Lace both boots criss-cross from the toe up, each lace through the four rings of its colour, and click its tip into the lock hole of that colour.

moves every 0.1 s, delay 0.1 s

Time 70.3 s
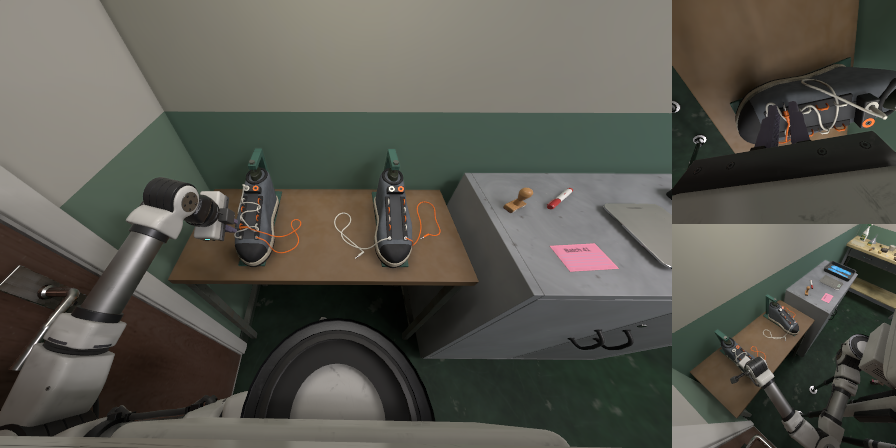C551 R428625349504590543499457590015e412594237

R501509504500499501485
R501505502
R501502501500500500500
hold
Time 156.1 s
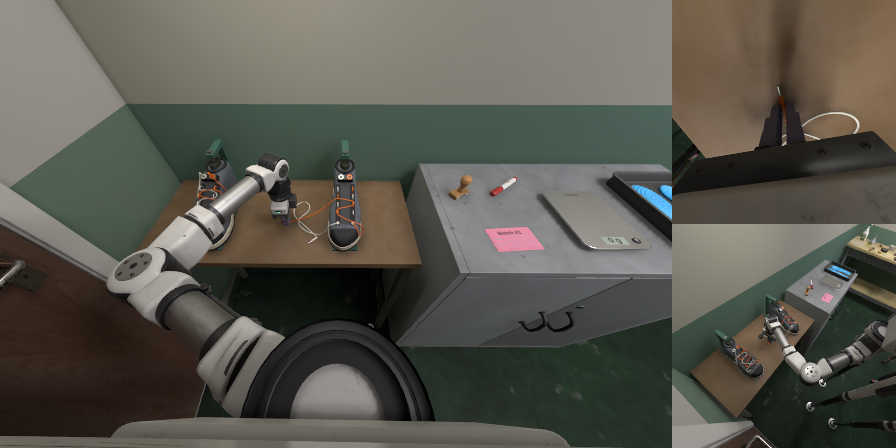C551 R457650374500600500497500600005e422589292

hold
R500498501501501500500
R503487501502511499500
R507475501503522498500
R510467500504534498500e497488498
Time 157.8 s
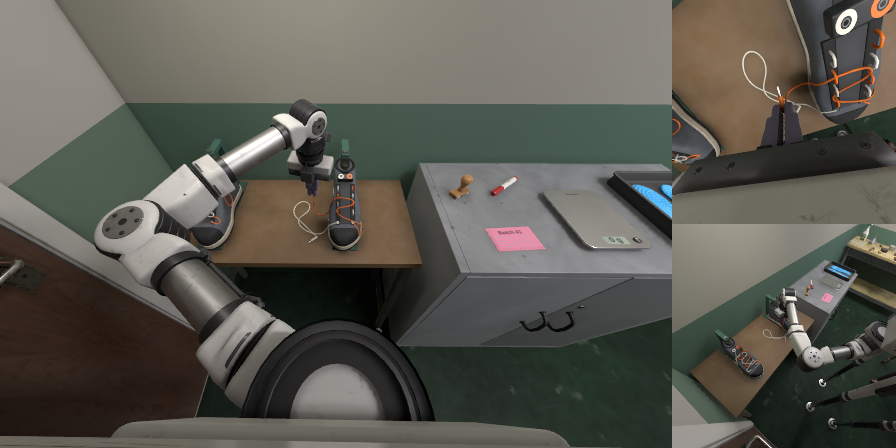C551 R486614374491599511590513459005e429567304

R524498504503539516500
R522502505503538518500
R521504506503536518500
R521505506503531516500
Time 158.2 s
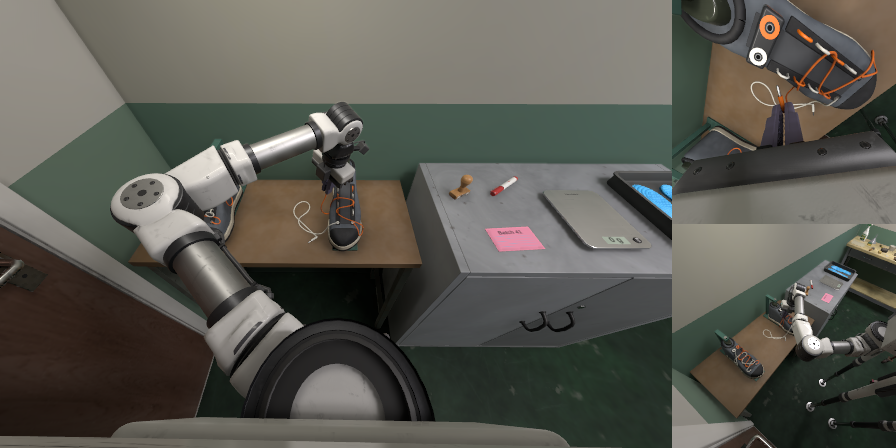C551 R496614376476594524551533421005e436560310

R519505506503525514500
R513503504502516509500
R505501502
R501500501
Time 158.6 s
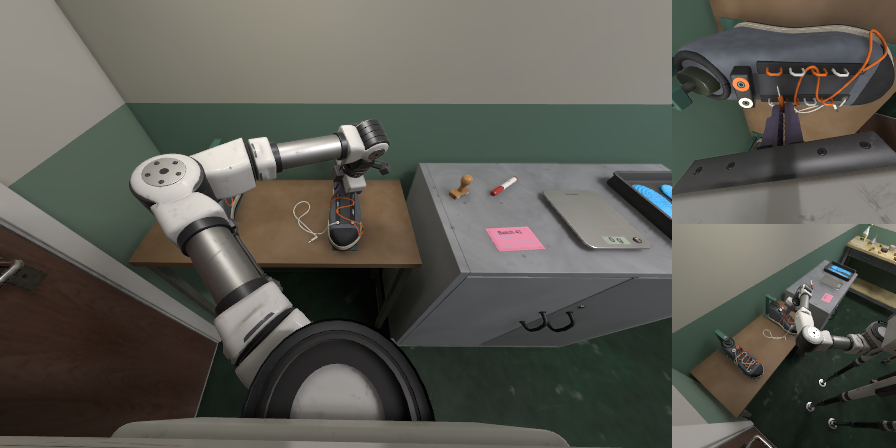C551 R501616378470590533525541412005e440558313

hold
R500500500500500500500
hold
hold
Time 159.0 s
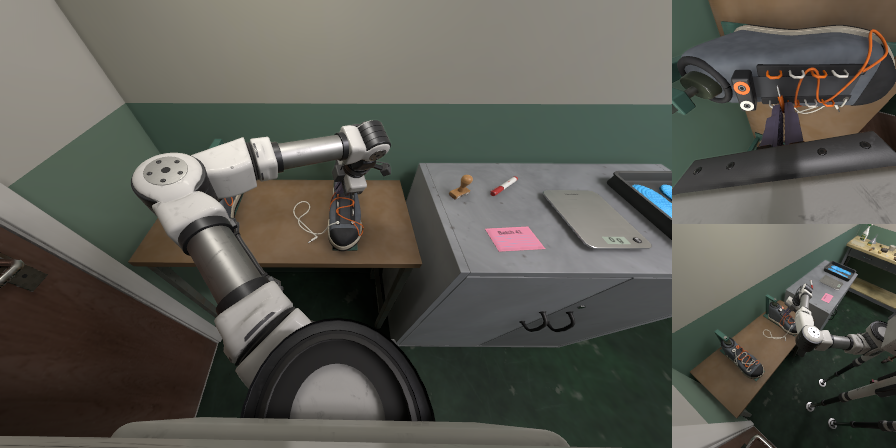C551 R501616378470590533525541412005e440558313

hold
hold
R504501501
R507502502
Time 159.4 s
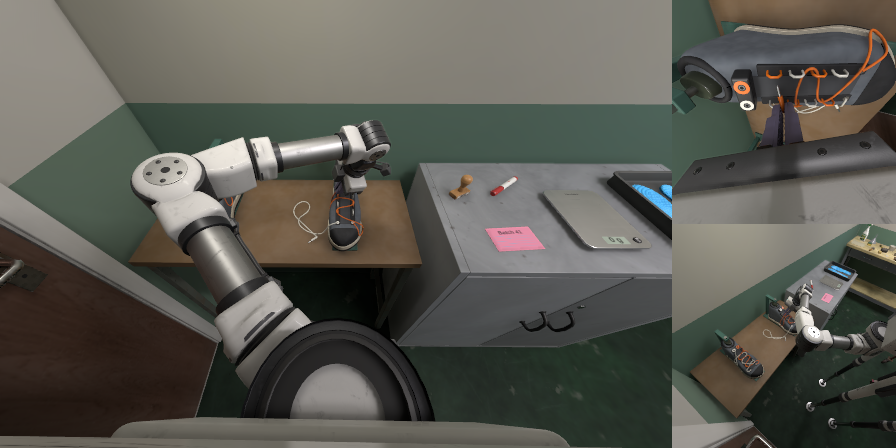C551 R502616378470590533525541412005e441558314

R510502504501503500500e506505506
R512502506501507500500
R512503506502514496500
R511504506503519491500
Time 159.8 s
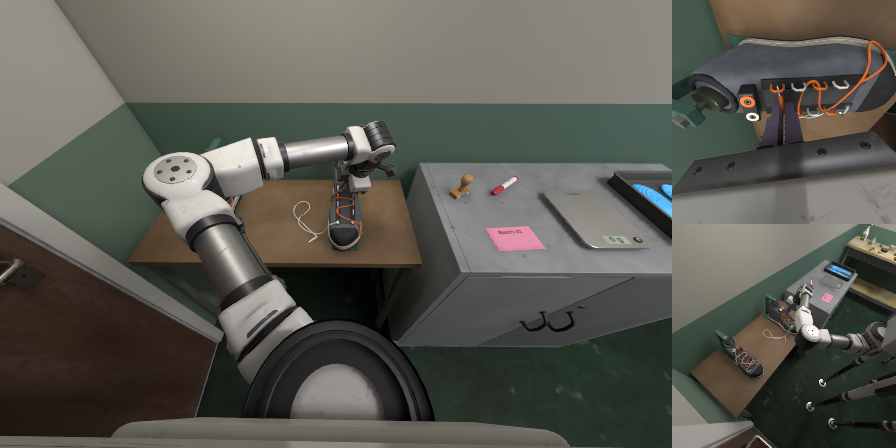C551 R506616380475590537516542411005e441559315

R508504505502520487500
R506504504501519487510
R503503503501512492500
hold
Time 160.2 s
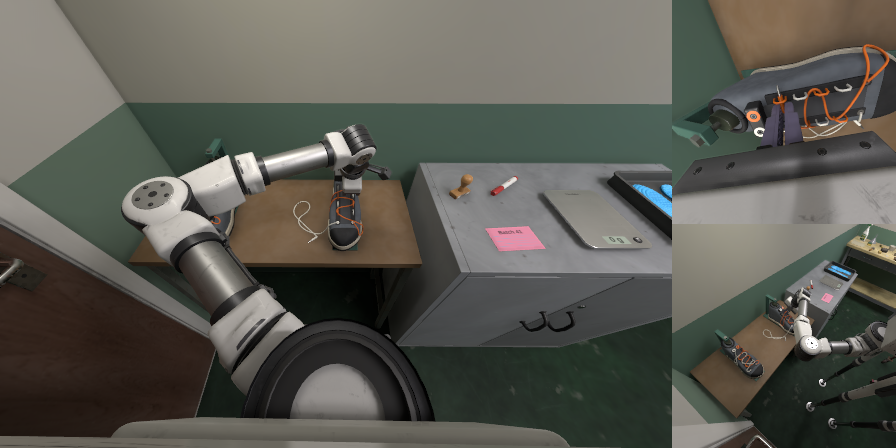C551 R509618382500591542501542409005e433567308

hold
hold
hold
R500499499
R500493496
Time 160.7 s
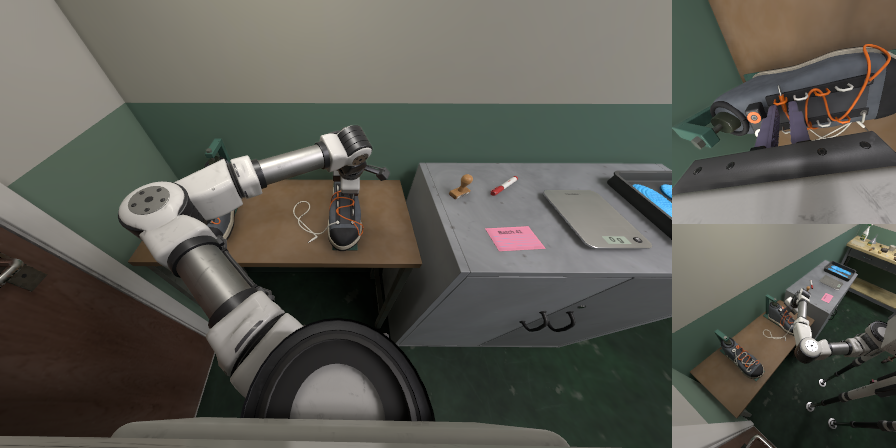C551 R509618382500590543501543410015e433567308

R499487493
R501487494
R504492496
R505497498
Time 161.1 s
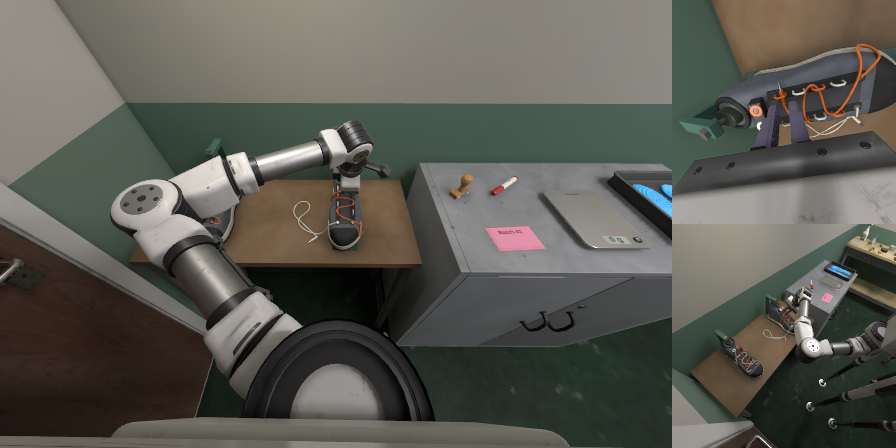C551 R509614380500590543501543410015e433564307

hold
R501499500
hold
hold
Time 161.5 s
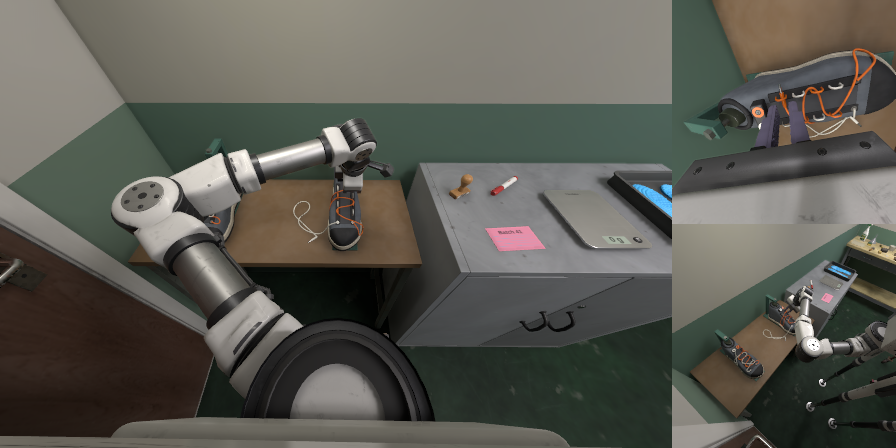C551 R510613380500590543501543410015e433564307

hold
R512501501
R523503501
R519509503
R506513505
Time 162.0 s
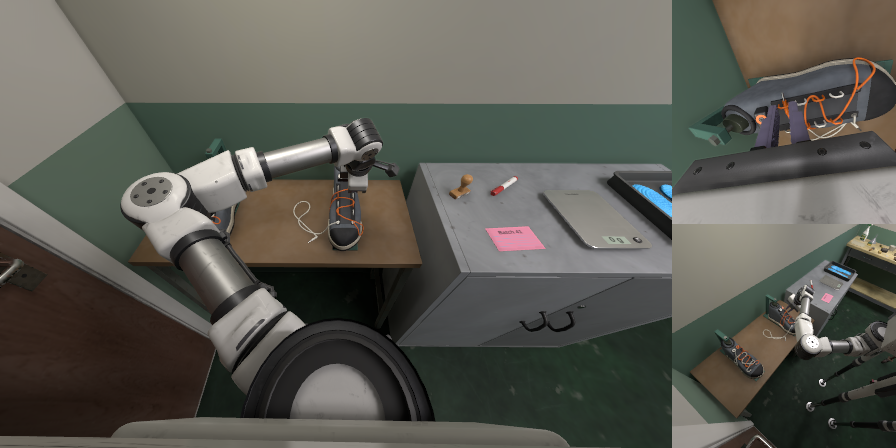C551 R516615380500590543501543410015e437564312

R499512506500500499500
R499509505500501499485
hold
hold
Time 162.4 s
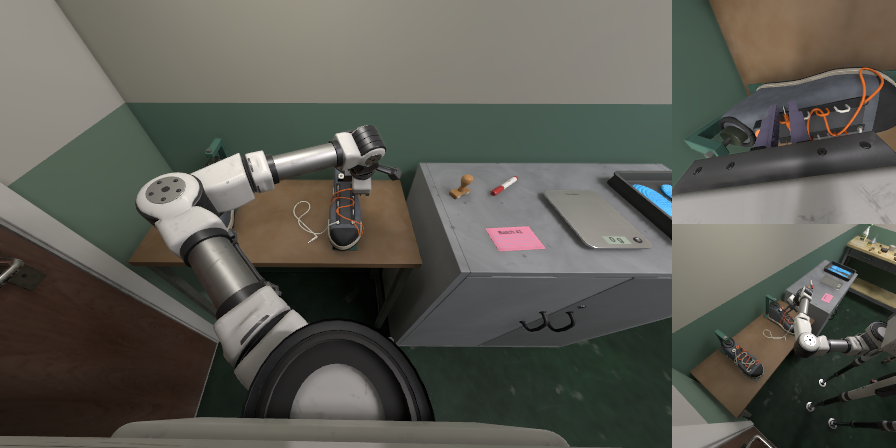C551 R516619382501590543500543410015e437566312

R500500500
hold
hold
R501500500
R507499500
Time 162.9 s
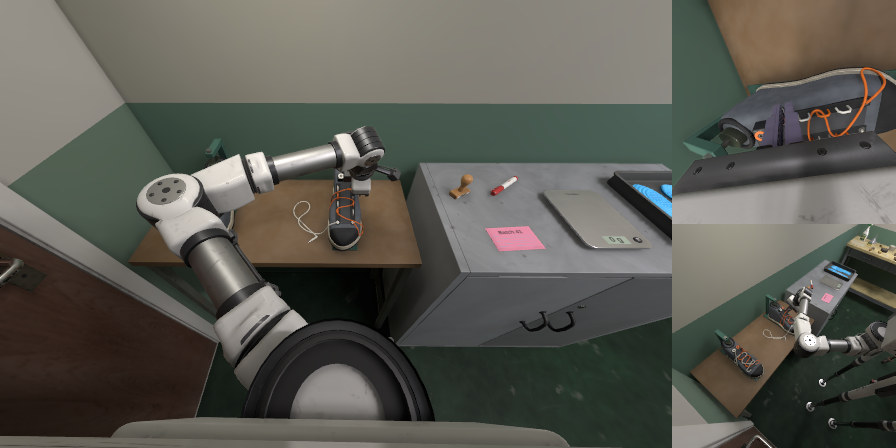C551 R516619382501590543500543410005e437566312

R514498499499499500500
R524497499498495498500
R532495499497489495500
R536484500494479492500
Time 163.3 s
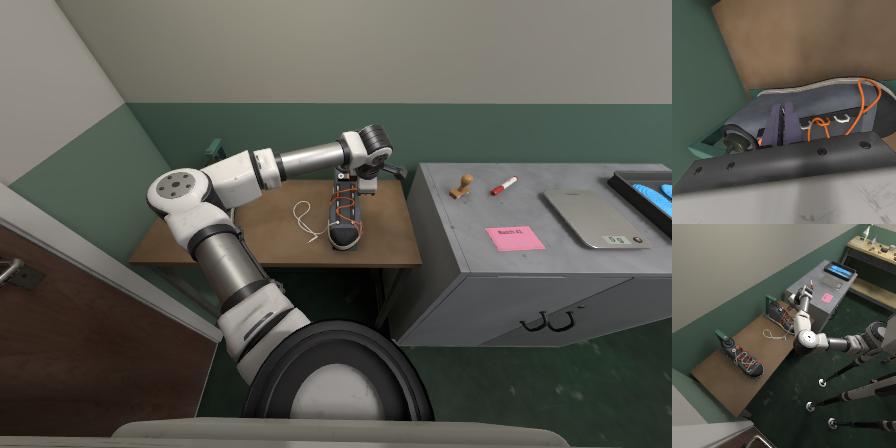C551 R525617382500592540508540409005e444565318

R535471501492473489500
R529455503493476490500e531486518
R523446504495482493500
R520441505496485495500
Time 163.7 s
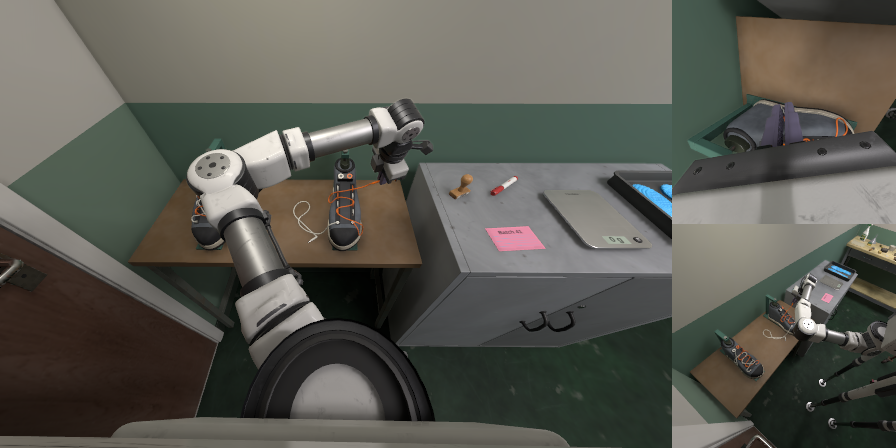C551 R536604382501595532540529413005e456560326

R520441505496485496500
R520441505496485496500
R519443505496486496500
R517449504496487496500
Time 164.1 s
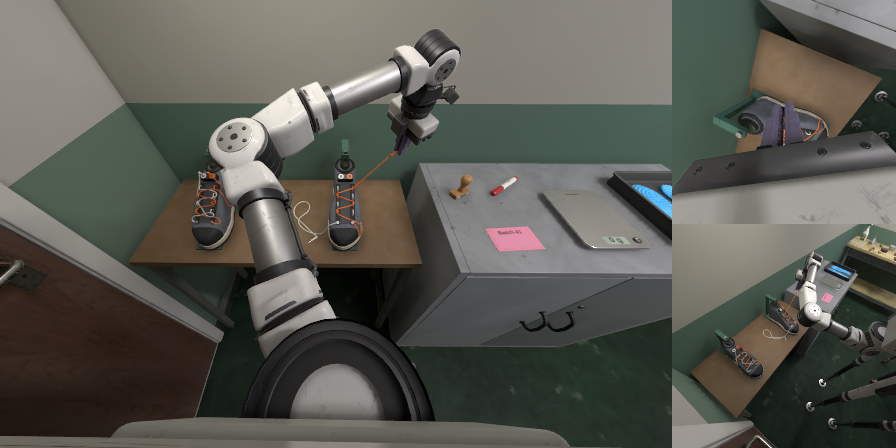C551 R544580384500597526559521422005e470547328

R514461504497488497500
R508492505497488497500
R501524507496487497500
R495549508496487498500
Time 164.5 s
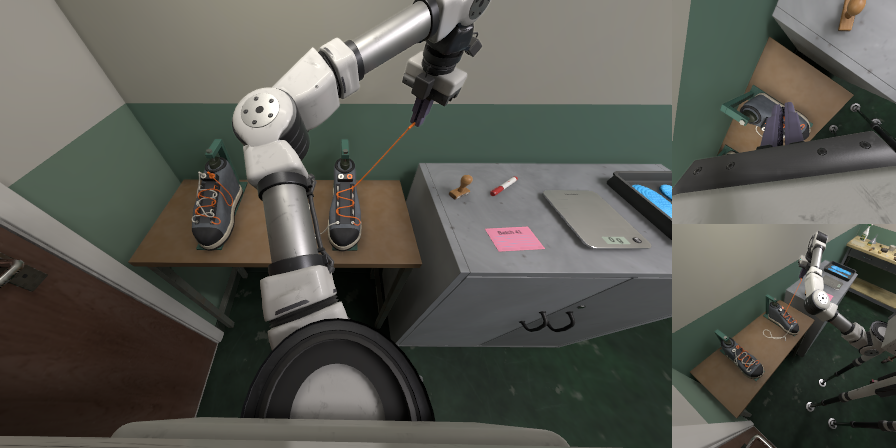C551 R549569386501598521573514433005e476544330

R492559507497488498500
R492562506497489498500e486536506
R491563506497489498500e489536506
R492563506497488498500
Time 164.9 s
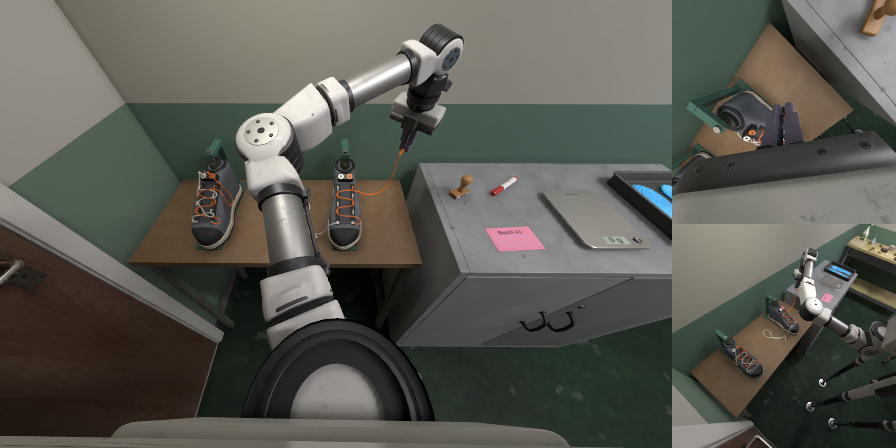C551 R546593389500599516584509446005e472558332

R491562506497488498500
R492561505497489498500
R492562506497488498500
R492561509496485499500
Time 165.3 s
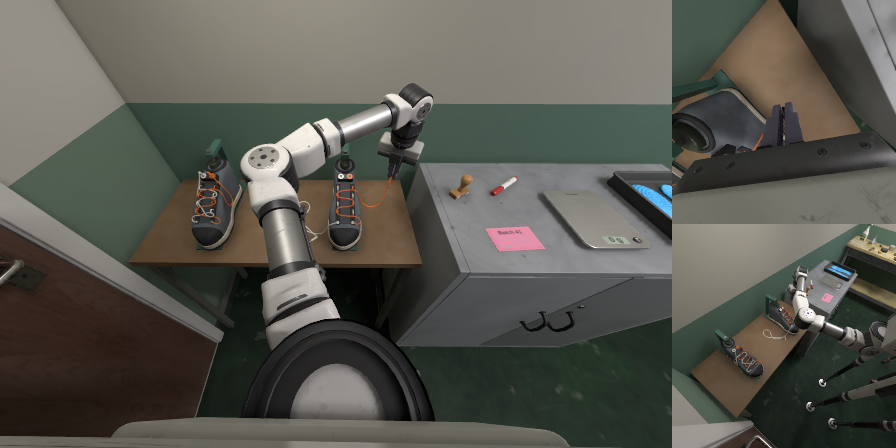C551 R543622392500599511593504463005e469570333

R493558512495481499500
R496550517493476498500
R498541522493474498500
R499530521496482499500
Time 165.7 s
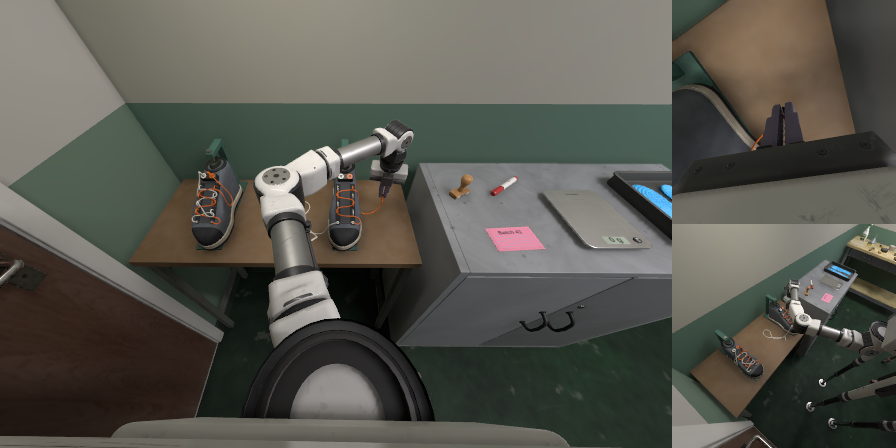C551 R541642397500600502599500490005e475582335

R500521516499493500500
R500510510
R500503504500500501510
R500500501
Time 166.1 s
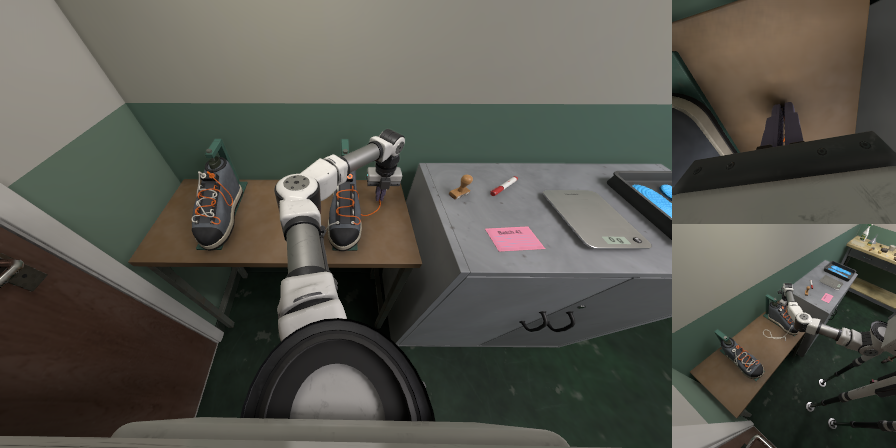C551 R541649403500600500600500501005e480584336

R500500500
hold
hold
hold
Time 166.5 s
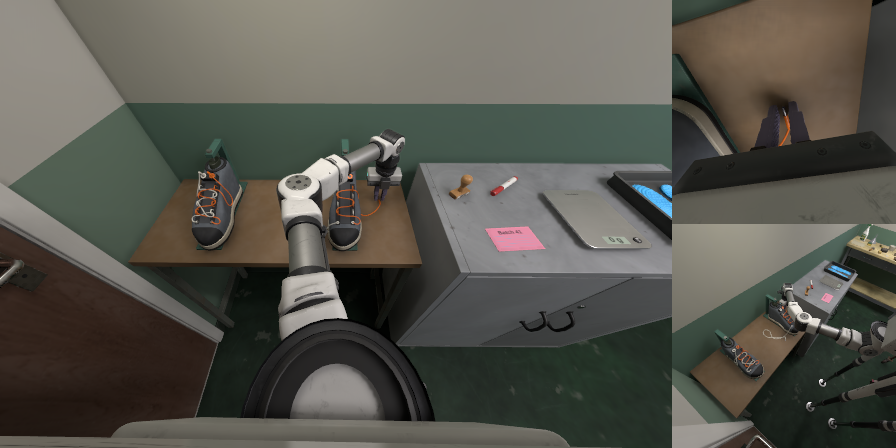C551 R540649403500600500600500501015e481584336

R500500500502500500500
R500499499511500500500
R500497498521500500500
R500496496527501499500e462498489
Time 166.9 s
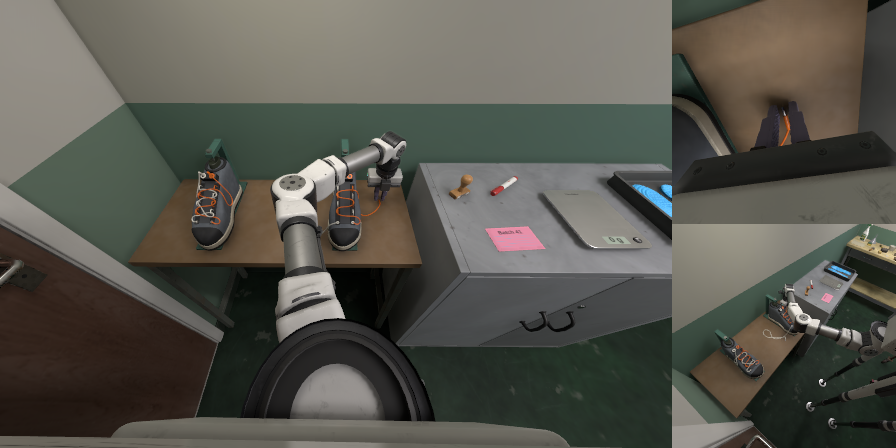C551 R540649403499599515600501501015e474583334

R501496495529501499500e464500487
R501498495529500499500e471503488
R501498495529500500500
R501499494528500500500
